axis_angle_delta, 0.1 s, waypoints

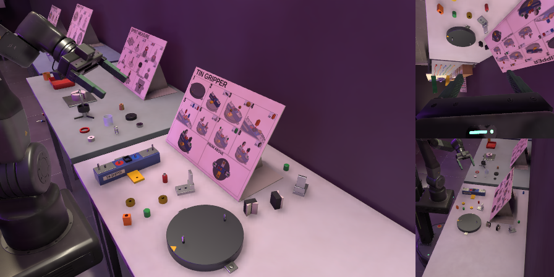R 327 55 323, 49 -67 -55, 82 57 4, 95. Base. Camera 59 -695 613, 53 68 -51, 79 -61 0

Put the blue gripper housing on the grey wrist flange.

position: 0.7 1.1 -2.6; rotation: 0.25 0.87 0.43 13.0; gripper: 6.0
base: 0.1 0.0 -0.1
